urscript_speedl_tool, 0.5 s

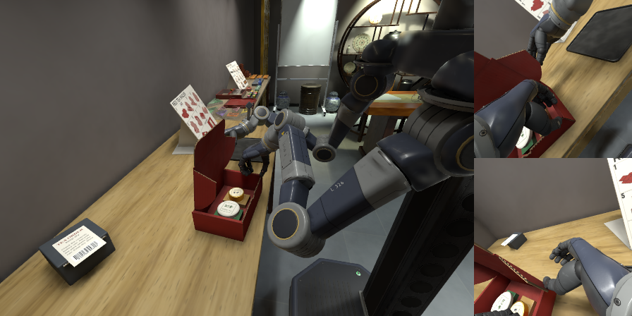R -76 391 735, -26 51 -82, -95 0 30, 40, tips 15 20 124, 21 75 125, 4 75 125, -13 76 121, -27 78 109. L 52 430 651, 0 100 0, 85 0 -53, 29, tips 14 -25 124, 21 -68 125, 4 -69 124, -13 -70 121, -27 -72 109. Base. Camera 1317, -2 49 87, 100 4 0

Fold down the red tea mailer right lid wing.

speedl(in_tool([0.056, -0.060, 0.047, 0.00, 0.00, 0.00]), a=5) # right
rq_move(150) # right
set_thumb([-0.001, 0.003, 0.001]) # right
set_index([0.000, -0.004, 0.000]) # right
set_middle([0.000, -0.004, 0.000]) # right
set_ring([0.000, -0.004, 0.000]) # right
set_little([0.000, -0.004, 0.000]) # right
speedl(in_tool([0.000, 0.001, 0.000, 0.00, 0.00, 0.00]), a=5) # left
rq_move(225) # left
set_thumb([-0.001, 0.009, 0.001]) # left
set_index([-0.001, -0.005, 0.001]) # left
set_middle([0.000, 0.000, 0.000]) # left
set_ring([0.000, 0.000, 0.000]) # left
set_little([0.000, 0.000, 0.000]) # left
set_base([0.000, 0.000, 0.000])
